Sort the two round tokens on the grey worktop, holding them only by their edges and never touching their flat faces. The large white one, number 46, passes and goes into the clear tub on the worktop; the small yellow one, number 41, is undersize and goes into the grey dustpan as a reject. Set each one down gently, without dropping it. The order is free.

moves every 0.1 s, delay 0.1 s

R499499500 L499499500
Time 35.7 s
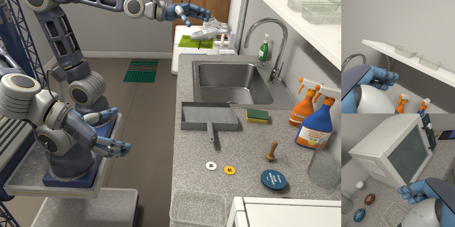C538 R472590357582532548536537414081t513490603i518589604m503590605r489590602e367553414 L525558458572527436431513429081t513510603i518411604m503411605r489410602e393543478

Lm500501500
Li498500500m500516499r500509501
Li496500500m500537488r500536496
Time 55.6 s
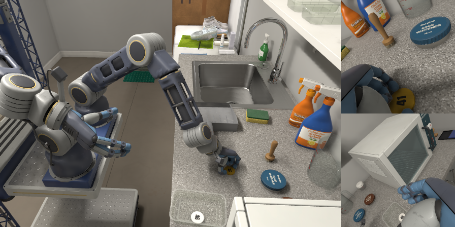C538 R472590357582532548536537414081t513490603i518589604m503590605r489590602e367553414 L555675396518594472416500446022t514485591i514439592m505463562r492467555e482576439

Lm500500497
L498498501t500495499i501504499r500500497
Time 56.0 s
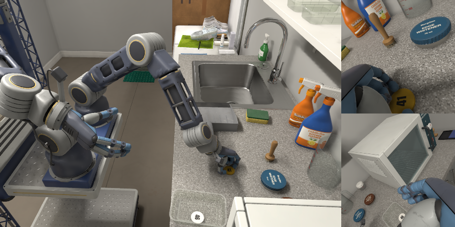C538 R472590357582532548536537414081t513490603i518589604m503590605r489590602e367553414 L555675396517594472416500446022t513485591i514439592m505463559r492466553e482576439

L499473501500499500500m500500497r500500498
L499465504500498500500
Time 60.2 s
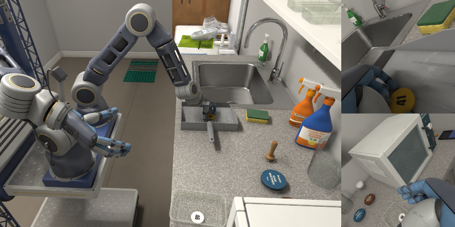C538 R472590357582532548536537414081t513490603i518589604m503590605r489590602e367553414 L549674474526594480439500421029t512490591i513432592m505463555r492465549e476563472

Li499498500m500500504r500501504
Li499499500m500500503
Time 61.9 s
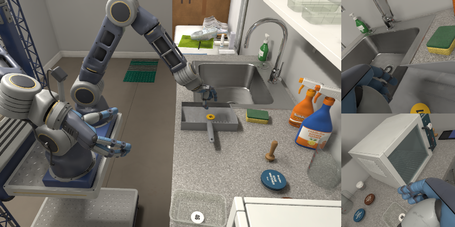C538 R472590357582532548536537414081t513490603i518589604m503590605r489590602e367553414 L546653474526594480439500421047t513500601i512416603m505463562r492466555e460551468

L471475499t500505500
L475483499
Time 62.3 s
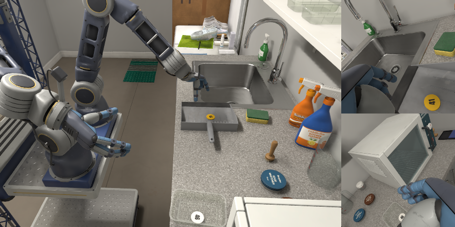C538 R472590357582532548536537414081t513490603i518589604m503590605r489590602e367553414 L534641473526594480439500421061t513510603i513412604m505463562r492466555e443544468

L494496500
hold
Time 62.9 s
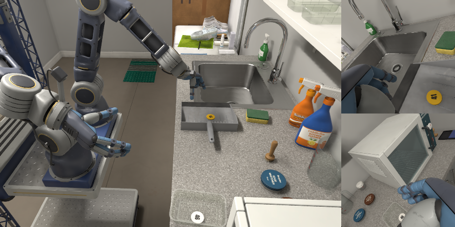C538 R472590357582532548536537414081t513490603i518589604m503590605r489590602e367553414 L531639473526594480439500421061t513510603i513411604m505463562r492466555e440543468

hold
hold
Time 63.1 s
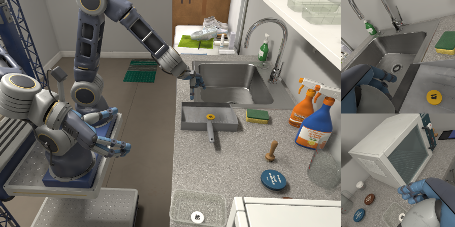C538 R472590357582532548536537414081t513490603i518589604m503590605r489590602e367553414 L531639473526594480439500421061t513510603i513411604m505463562r492466555e440543468

hold
hold
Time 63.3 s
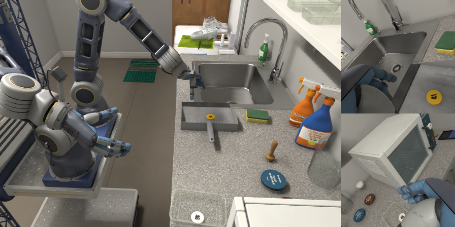C538 R472590357582532548536537414081t513490603i518589604m503590605r489590602e367553414 L531639473526594480439500421061t513510603i513411604m505463562r492466555e440543468

done
